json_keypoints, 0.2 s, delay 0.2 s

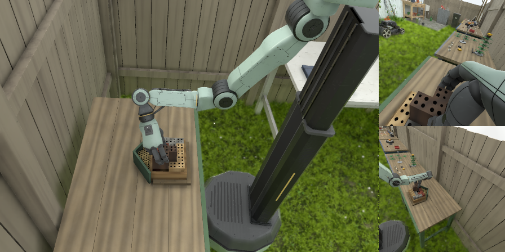R 516 190 158, -36 -4 -93, -13 99 1, 65, tips 20 15 149, 31 98 150, 8 98 150, -13 52 68. Base. Camera 452 955 1174, -3 -68 -73, -99 -7 10
{"arm": {"points": [558.9, 195.2, 269.7, 521.4, 148.4, 157.5, 510.3, 232.2, 158.1], "thumb": [20.0, 14.7, 148.7], "index": [30.7, 98.5, 150.1], "middle": [8.4, 98.3, 150.2], "ring": [-13.4, 52.1, 67.7]}, "base": [0.0, 0.0, 0.000]}

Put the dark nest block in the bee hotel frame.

{"arm": {"points": [557.9, 194.4, 245.2, 519.4, 154.9, 133.1, 510.2, 224.1, 133.6], "thumb": [22.4, 51.4, 140.7], "index": [29.8, 80.0, 148.0], "middle": [7.6, 80.4, 146.7], "ring": [-13.4, 52.2, 67.7]}, "base": [-0.1, 0.0, 0.000]}
